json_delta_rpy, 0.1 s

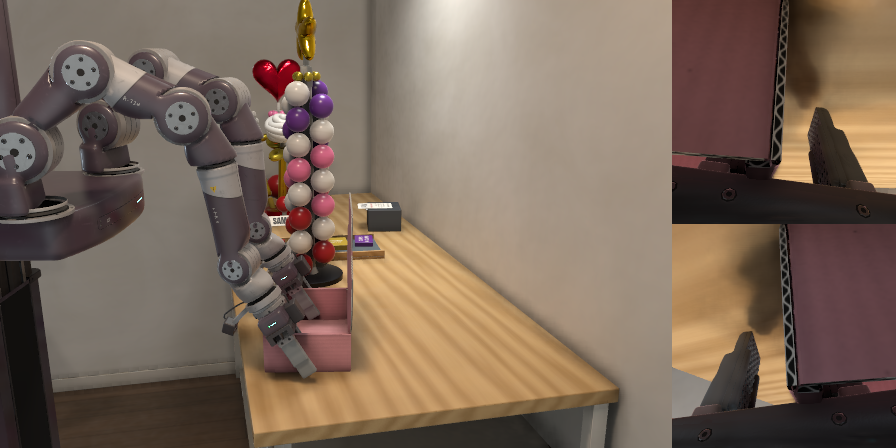R 498 -128 25, 53 -4 -85, -3 100 -6, 44. L 492 143 25, 52 7 -85, -2 100 6, 44. Base. Camera 584 -1220 572, -3 97 -25, 100 2 -1

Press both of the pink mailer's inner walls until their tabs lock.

{"right": {"grip": 0.46}}
